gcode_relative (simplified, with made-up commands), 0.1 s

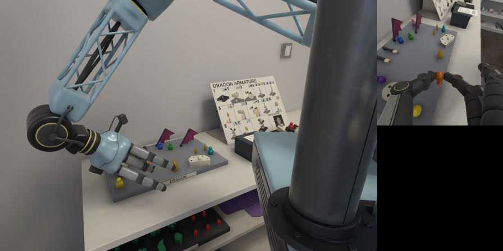R 288 529 89, 60 -47 -65, -59 -81 3, 17, tips 0 -23 176, 30 96 175, 0 17 178, -30 99 174. Camera -233 291 409, 93 17 -34, 17 -98 -4

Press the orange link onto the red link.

G91 G1 X10.9 Y-10.3 Z17.3 A2.6 B0.1 C-0.6 S1.9
M100 (ring) 0.0 -1.0 0.6
